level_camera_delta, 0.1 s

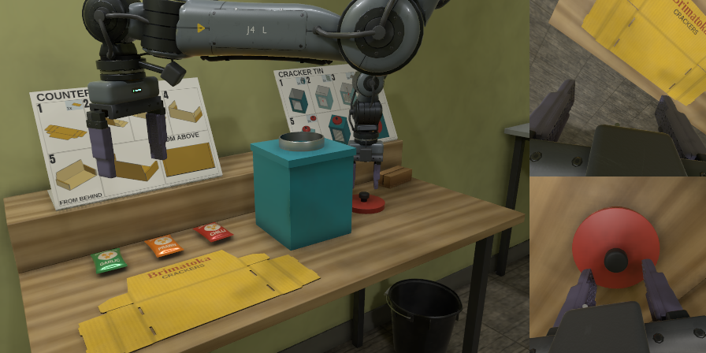R 272 433 1219, 0 100 0, -98 0 19, 55. L -208 187 667, 0 100 0, 53 0 85, 94. Base. Camera 1320, -1 31 95, 100 3 0

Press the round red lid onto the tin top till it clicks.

R499504498 L500500500 B500500500
